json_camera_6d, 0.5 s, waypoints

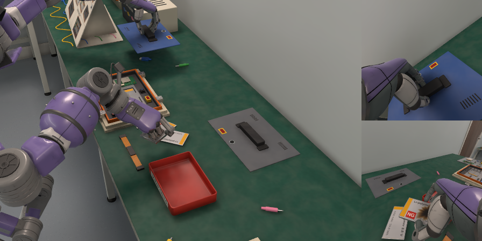R -59 27 1111, 30 48 83, 82 32 -48, 31, tips 16 16 109, 16 79 109, 6 45 63, -11 43 56. L -122 -333 1514, 2 80 61, -92 24 -29, 21, tips 15 -27 124, 21 -63 126, 5 -63 125, -12 -63 122. Base. Camera 768, -2 -80 -61
{"right": {"position": [-0.059, 0.027, 1.111], "rotation": [0.491, -0.820, 0.295, 0.819, 0.318, -0.478], "gripper": 0.031, "thumb": [0.016, 0.016, 0.109], "index": [0.016, 0.079, 0.109], "middle": [0.006, 0.045, 0.063], "ring": [-0.011, 0.043, 0.056]}, "left": {"position": [-0.122, -0.333, 1.514], "rotation": [0.381, 0.556, -0.739, -0.924, 0.243, -0.294], "gripper": 0.021, "thumb": [0.015, -0.027, 0.124], "index": [0.021, -0.063, 0.126], "middle": [0.005, -0.063, 0.125], "ring": [-0.012, -0.063, 0.122]}, "base": [0.000, 0.000, 0.000]}

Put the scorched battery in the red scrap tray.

{"right": {"position": [-0.002, 0.113, 1.013], "rotation": [0.784, -0.620, -0.004, 0.417, 0.532, -0.737], "gripper": 0.016, "thumb": [0.016, 0.032, 0.104], "index": [0.018, 0.063, 0.103], "middle": [0.006, 0.045, 0.063], "ring": [-0.011, 0.043, 0.055]}, "left": {"position": [-0.122, -0.333, 1.513], "rotation": [0.381, 0.556, -0.739, -0.924, 0.244, -0.294], "gripper": 0.006, "thumb": [0.014, -0.041, 0.121], "index": [0.021, -0.057, 0.124], "middle": [0.004, -0.057, 0.123], "ring": [-0.012, -0.061, 0.121]}, "base": [0.000, 0.000, 0.000]}
